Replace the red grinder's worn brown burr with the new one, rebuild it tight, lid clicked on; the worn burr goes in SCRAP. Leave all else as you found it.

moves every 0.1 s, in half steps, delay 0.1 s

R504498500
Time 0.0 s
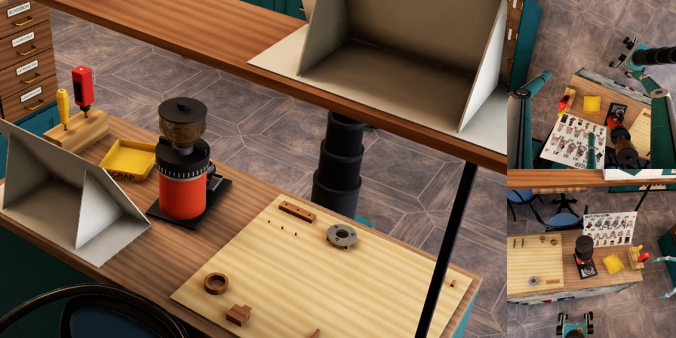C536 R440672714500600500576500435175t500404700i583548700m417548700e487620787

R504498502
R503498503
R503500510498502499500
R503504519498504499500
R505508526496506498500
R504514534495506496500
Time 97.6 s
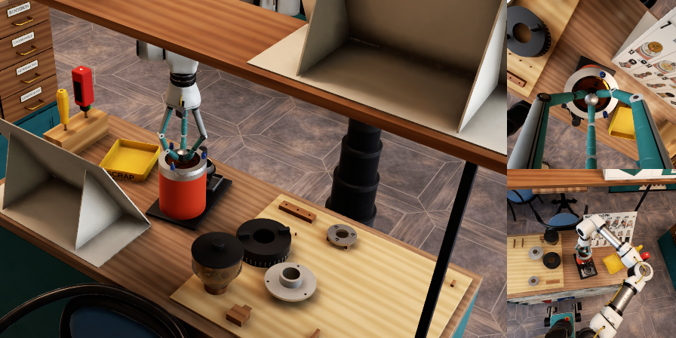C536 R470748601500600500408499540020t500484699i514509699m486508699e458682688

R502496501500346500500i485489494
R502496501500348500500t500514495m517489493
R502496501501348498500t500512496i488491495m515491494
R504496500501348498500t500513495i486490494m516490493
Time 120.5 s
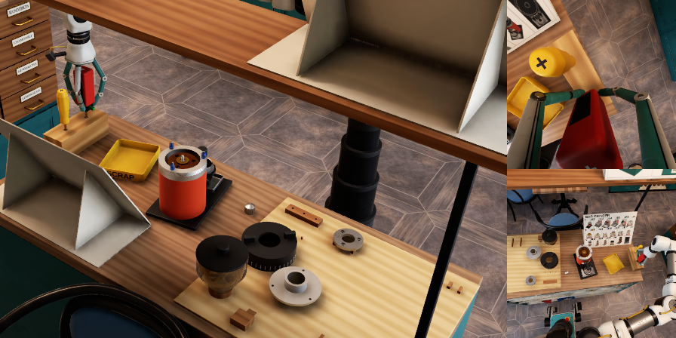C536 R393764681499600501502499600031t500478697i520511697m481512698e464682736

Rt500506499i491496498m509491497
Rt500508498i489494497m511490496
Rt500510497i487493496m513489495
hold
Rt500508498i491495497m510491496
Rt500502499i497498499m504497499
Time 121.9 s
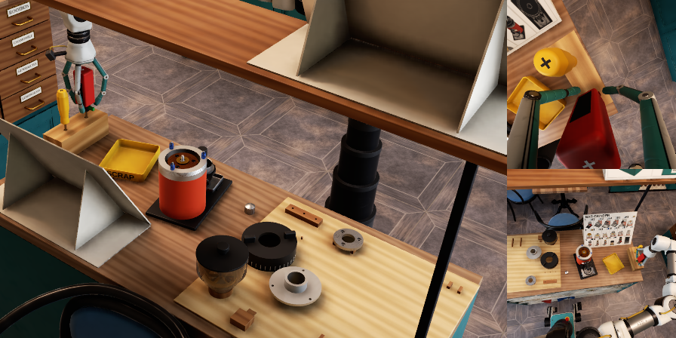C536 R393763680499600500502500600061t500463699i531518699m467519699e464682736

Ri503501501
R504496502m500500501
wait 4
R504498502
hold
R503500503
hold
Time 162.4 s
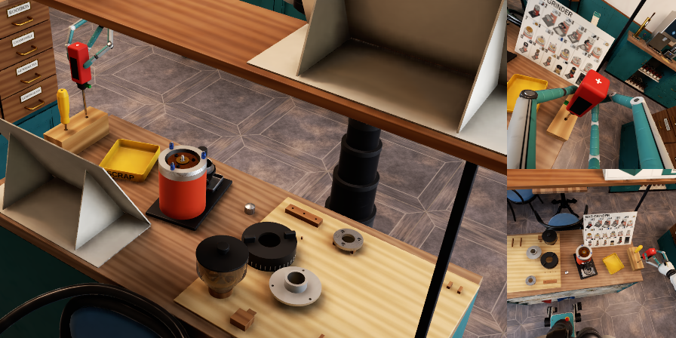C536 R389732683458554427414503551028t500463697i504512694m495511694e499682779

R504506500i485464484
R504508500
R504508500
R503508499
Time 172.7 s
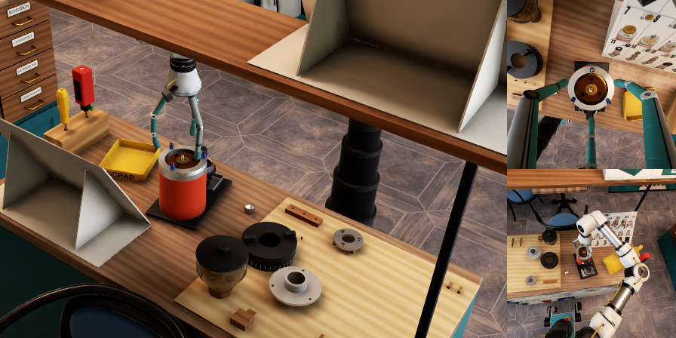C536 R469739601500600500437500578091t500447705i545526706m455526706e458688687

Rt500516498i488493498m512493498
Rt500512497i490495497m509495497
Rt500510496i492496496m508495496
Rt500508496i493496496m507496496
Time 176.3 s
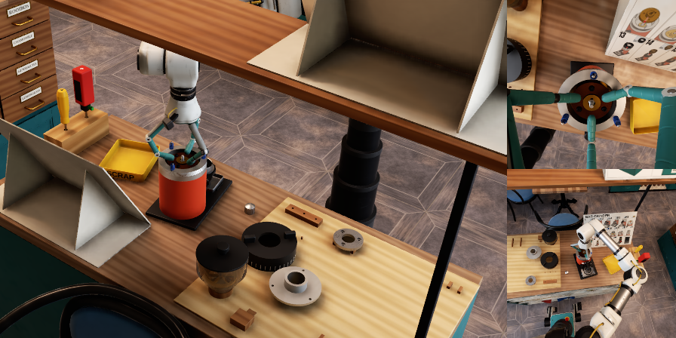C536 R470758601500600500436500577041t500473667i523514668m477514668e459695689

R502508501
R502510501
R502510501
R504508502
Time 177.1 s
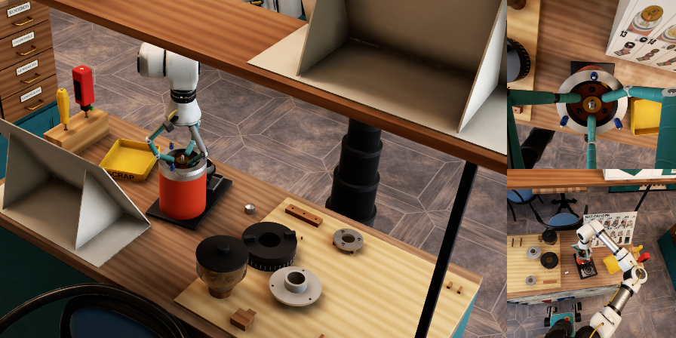C536 R470759601500600500436500577041t500473667i524513667m477513667e459696688

Ri501501501
Rm499501501
Rt500505500i496498500m504498500
R504498502
Rt500505500i496497500m505498500
Rt500505500i496497500m504498500
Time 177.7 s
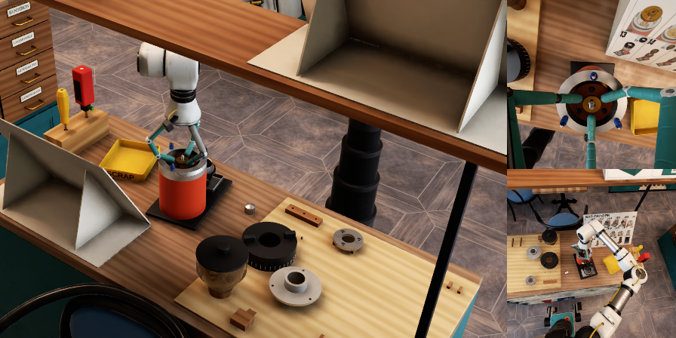C536 R470759601500600500436500577034t500477668i520512667m480512667e459696689

Rt500505500i496498500m504498500
Rt500505500i495498500m504497500
Rt500502499i497499499m503498499
Rt500503497i495497497m505497497
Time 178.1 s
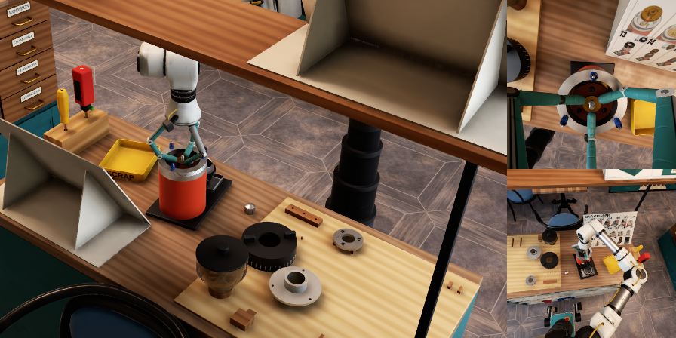C536 R470759601500600500436500577026t500483668i518510668m483510668e459695689

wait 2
Rt500503499i494498498
R504500500i493497497m506497497
Rt500504498m507497496
Rt500505498i492496496m508496496
Ri491496496m509495496
Rt500506497i490495495m509495495
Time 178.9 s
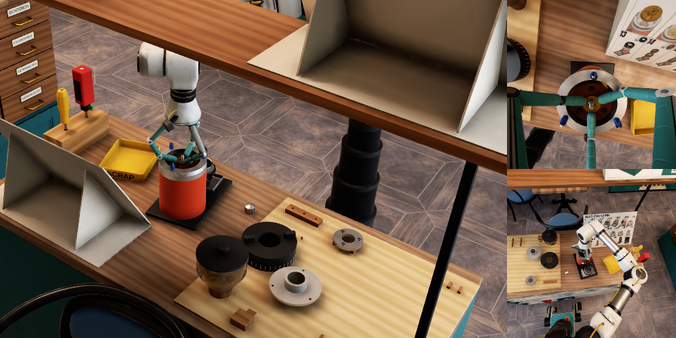C536 R470759601500600500436500577025t500483666i518510667m483510667e459696689

Rt500507497i489495495m510494495
R504498500
Rt500508496i488494494m512494494
Ri487493493m513493493
Rt500509495
R503500499i486492492m514492492
Rt500510494i485492492m515492492
Rt500511494i484491491m516491491
hold
Rt500512493i483490490m517490490
hold
Rt500513492i481489489m519490489
hold
R504488502t500514491i480489488m520489488
R504466502
R504440500t500515491i479488487m521488487
R510412497
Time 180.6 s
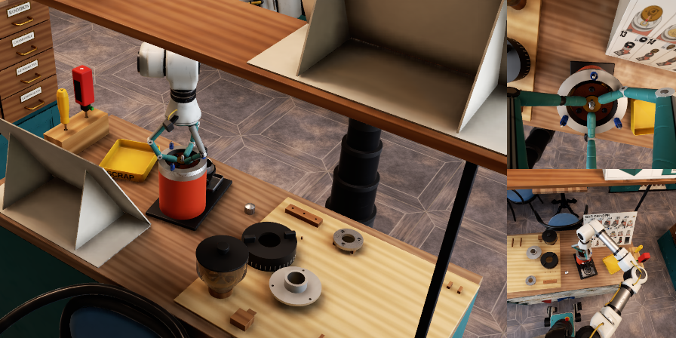C536 R470759601500600500436500577025t500484666i518510667m483510667e459695688

R528406490500504500500
R555424475500506500500
R589448456500512500500
R619470440500516500500e516486418
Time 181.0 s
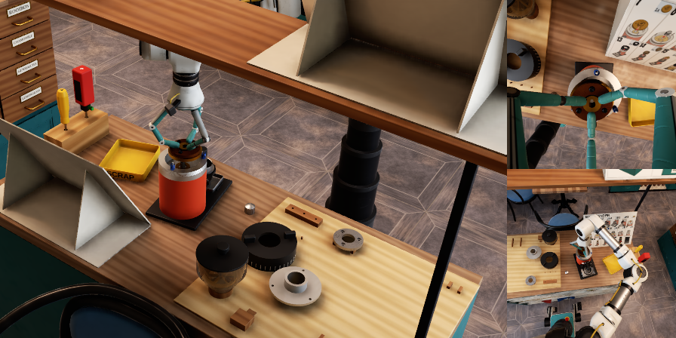C536 R472746599500600500437500578025t500484666i518510667m483510667e459691685

R641486430500518500500e522482403
R650500427500520500500
R653516426500520500500
R652532428500520500500
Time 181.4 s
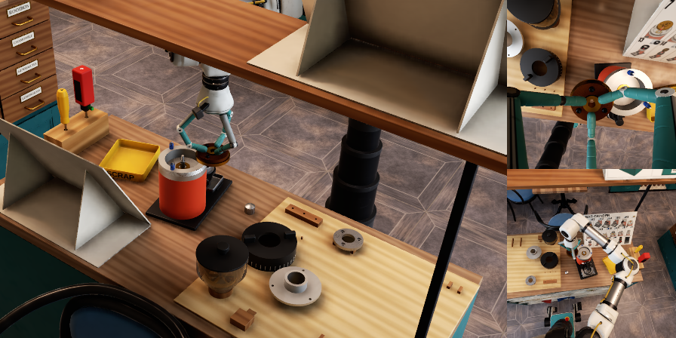C536 R494744588500600500446500584025t500484666i518510667m483510667e464689666

R650548429500518500500
R647556430500518500500
R644560431498518499500
R643562430498518499500
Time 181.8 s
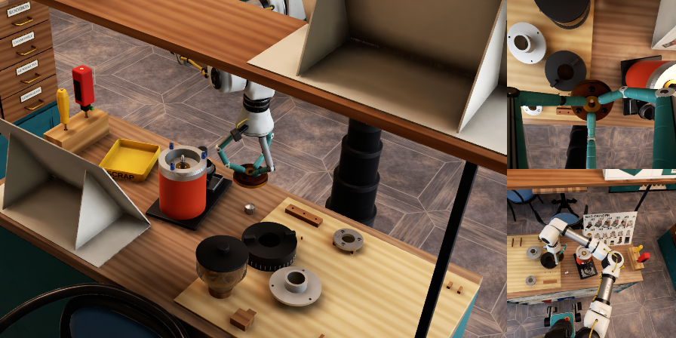C536 R517752576500600501454499589025t500484666i518510667m483510667e473694649

R643564430498518499500
R643562430498518499500
R644562431500518500500
R644564431500518500500
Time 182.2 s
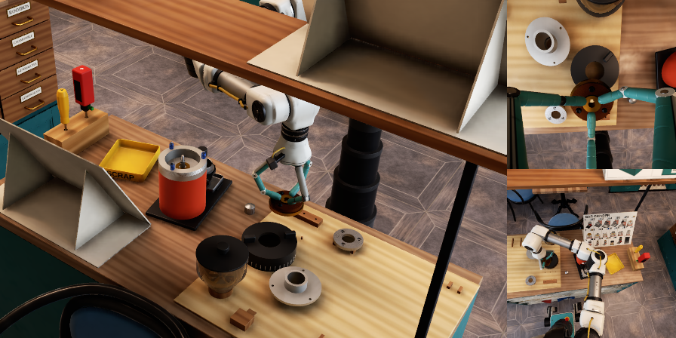C536 R539763565500600501463500593025t500484666i518510667m483510667e487700633

R644562431497518501500
R644564431497520501500
R644562431497518501500
R643562430498518499500
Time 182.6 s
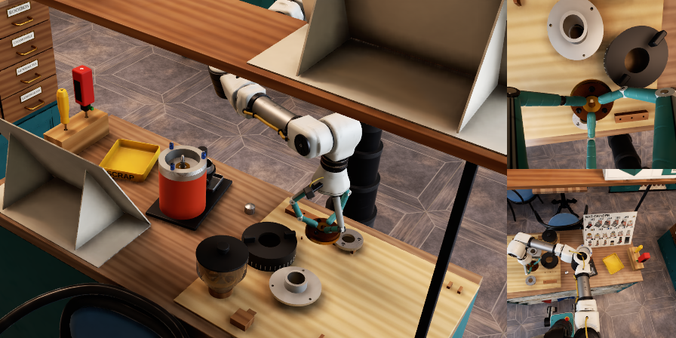C536 R558773555500600501472499596025t500484666i518510667m483510667e501704623

R634562436498516499500
R615564445498516499500
R586560459
R552554478497508501500
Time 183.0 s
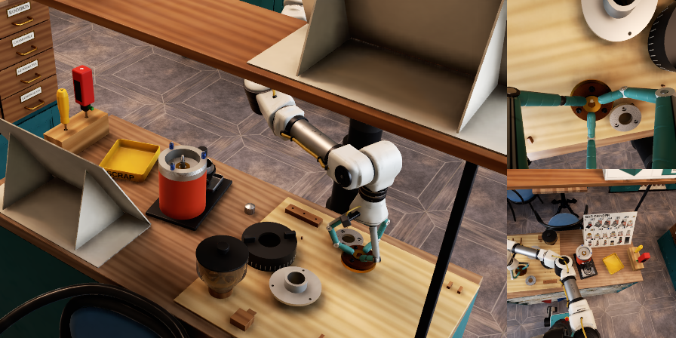C536 R579783545500600501481499598025t500484666i518510667m483510667e522708613

R523540490
R507524499
R501508503498500499500
hold
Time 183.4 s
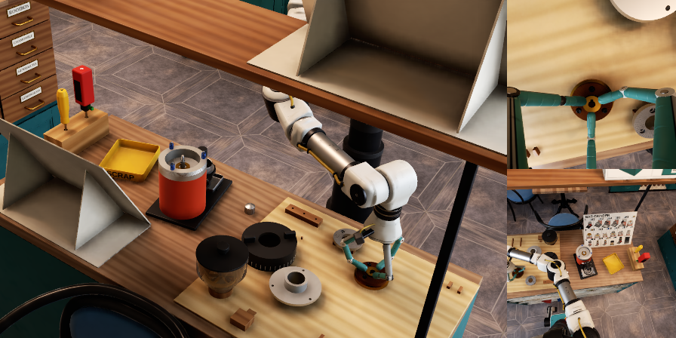C536 R585791541500600500484499599025t500484666i518510667m483510667e531710612

hold
R501494503500500500500
hold
hold
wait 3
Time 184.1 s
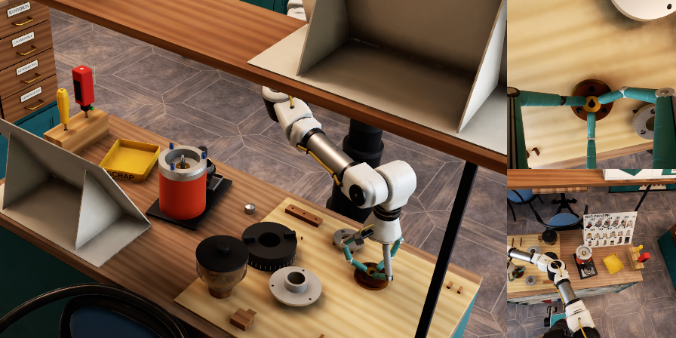C536 R585791542500600500484500599025t500484666i518510667m483510667e531710612

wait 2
R501498503t500511494i484491491m516491491
R501500503t500504498i494497497m506497497
R502502501t500499500i500500501m500500501
Rt500498500i501501500m499501500
Rt500498500i502501500m498501500
Rt500497500i503502500m497502500
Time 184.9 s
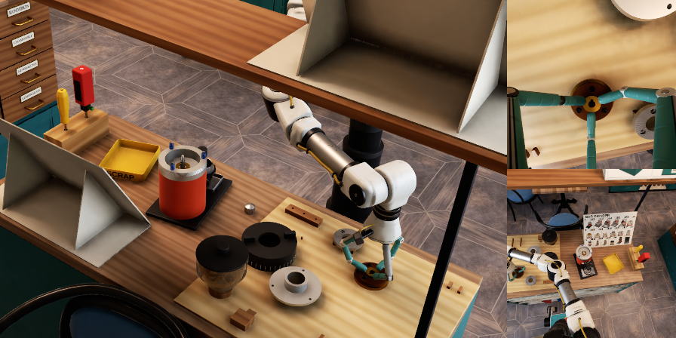C536 R585792541500600500484500599028t500482666i519510667m482510667e531711612

Rt500493500i505503500m495503500
Rt500491501
Rt500494501i503502500m496502500
Rt500498501
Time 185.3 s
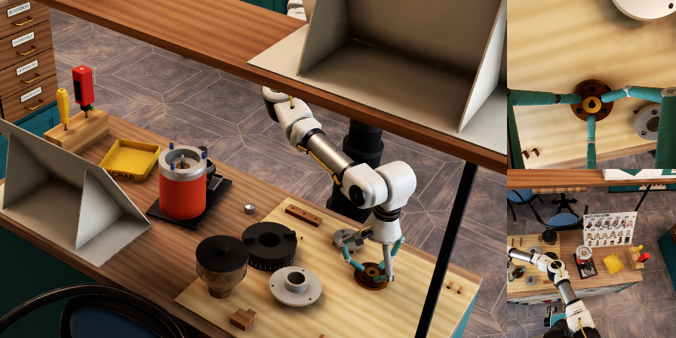C536 R585792541500600500484500599041t500474666i523513667m477513667e531711612

hold
Rt500499502
R499498502
R501488503t500498502m501500501
R501476503m501500500
R502462501
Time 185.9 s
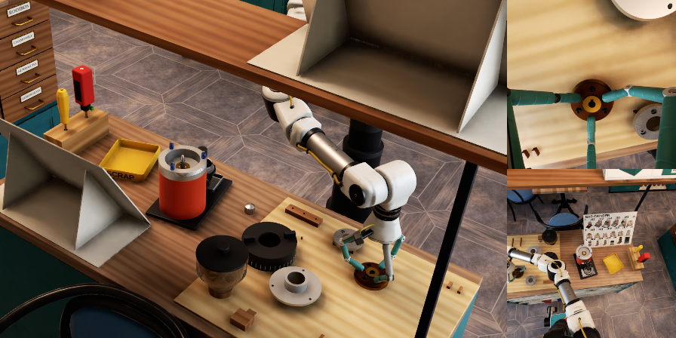C536 R585791542500600500484500599042t500473668i524514667m476514667e531710612

R502456501t500500499
R502464501t500501499
hold
hold
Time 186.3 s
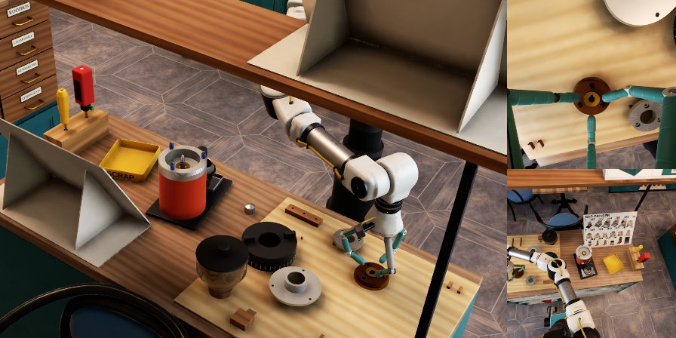C536 R585785542500600500484500599042t500472668i524514667m477514667e529707611

hold
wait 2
R501498503
R504498502500512500500t500506500i495498500m505497500
R509500499500532500500t500511500i491495500m509495500
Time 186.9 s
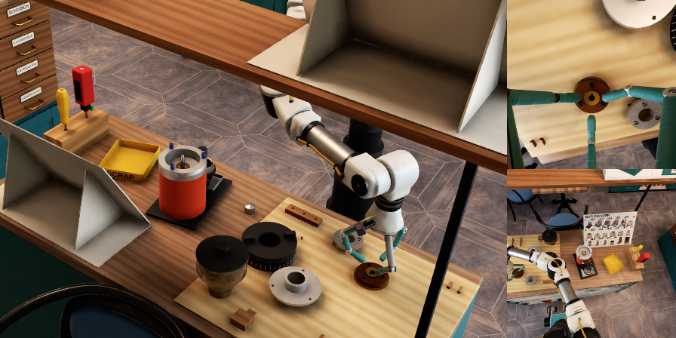C536 R585785541500600500484500599041t500473668i524514667m477513667e529707611

R514502497500562500500t500512500i490494500m510494500
R522504494500592500500t500501499i499499500m501499500
R526504493500614500500t500504498i496498498m504497498
R529504492499624502500t500503500i497498500m503499500
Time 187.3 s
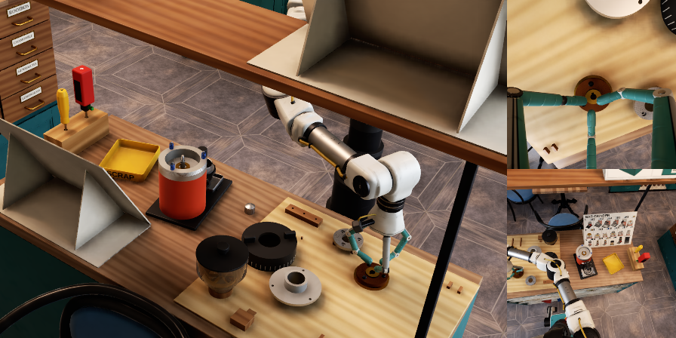C536 R587785541500600500518500598023t500483667i516509667m485509667e532708611

R526504493499616502500t500503499i497498499m503499499
R521504496499594502500t500504498i496497498m505498498
R516502498500566500500t500500501i500500501m500500501
R509500499500538500500t500501500i498499500m502499500
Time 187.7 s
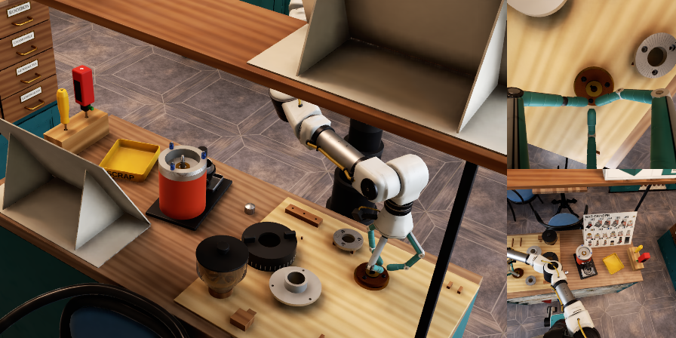C536 R591786540500600500570500572011t500489665i511506665m490506665e537709610

Rt500498502i501501502m498501502
hold
hold
hold
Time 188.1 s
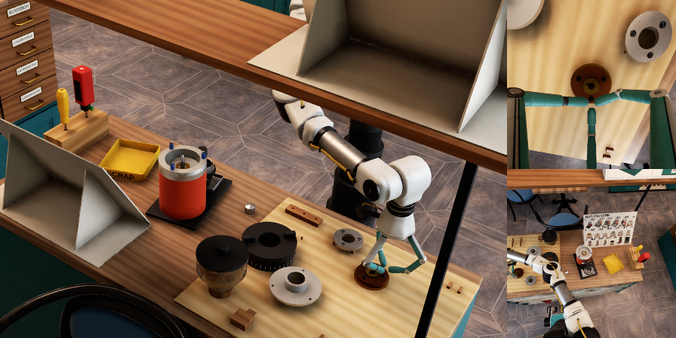C536 R592786539500600500578500563014t500487668i511507667m489507667e537709610

hold
hold
R501498503
hold
hold
R499500502
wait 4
R499502502
R500506500
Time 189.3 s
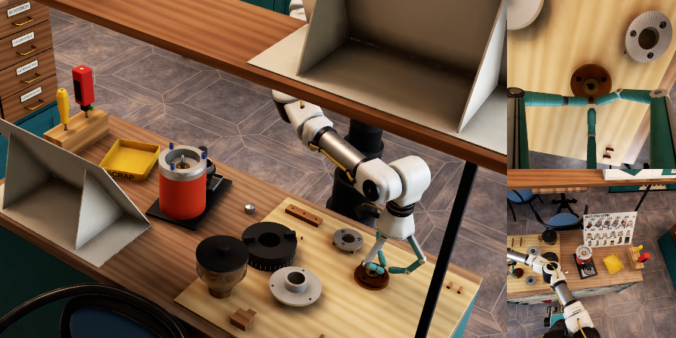C536 R591787539500600500578500563014t500487668i511507667m489507667e537710610

R500510500
R502512501
R502514501
R501514503
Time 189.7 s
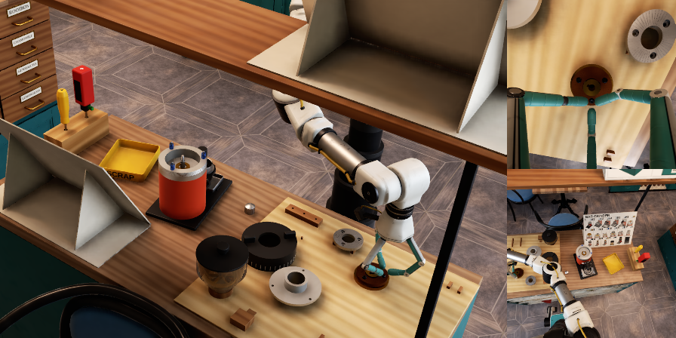C536 R591789539500600500578500563014t500487668i511507667m489507667e537710610

R501514503
R501514503
R502514501
R502512501
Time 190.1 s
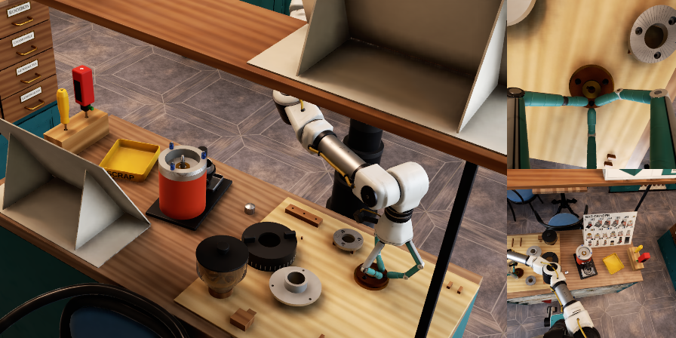C536 R591791539500600500578500563014t500487668i511507667m489507667e538711611

R502508501
R501498503
hold
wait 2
Rt500499501
